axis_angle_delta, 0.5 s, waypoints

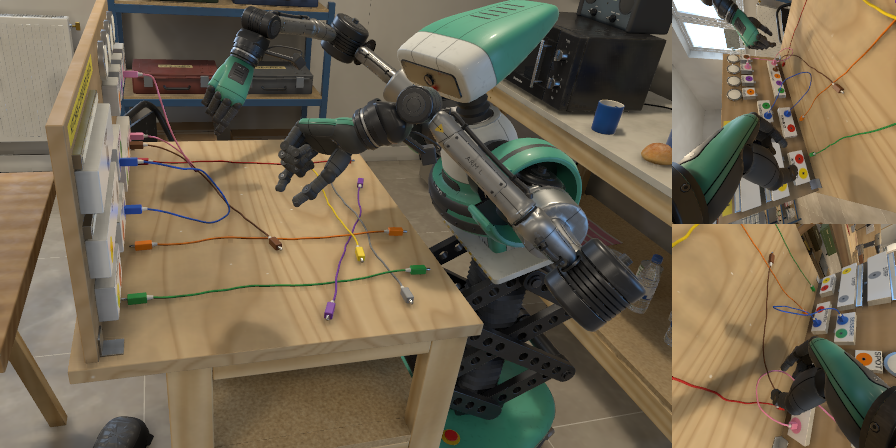R 614 -168 117, 35 -30 -89, 29 93 -20, 18, tips 15 24 124, 15 71 125, 7 44 74, -10 40 66, -21 39 60. L 551 266 180, 66 24 -71, -35 94 0, 18, tips 16 -24 125, 15 -70 125, 6 -43 74, -10 -40 66, -21 -39 60. Base. Camera 715 1016 569, -26 -83 -50, -96 25 9

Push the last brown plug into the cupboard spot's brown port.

right position: -6.2 10.6 -1.0; rotation: 0.42 0.57 -0.70 30.4; gripper: 1.9; thumb: 0.0 0.0 0.0; index: 0.0 0.0 0.0; middle: 0.0 0.0 0.0; little: 0.0 0.0 -0.1
left position: 0.0 0.0 0.0; thumb: 0.0 0.0 0.0; index: 0.0 0.0 0.0; middle: 0.0 0.1 -0.1; ring: 0.0 0.0 0.0; little: 0.0 0.0 0.0
base: 0.0 0.0 0.0
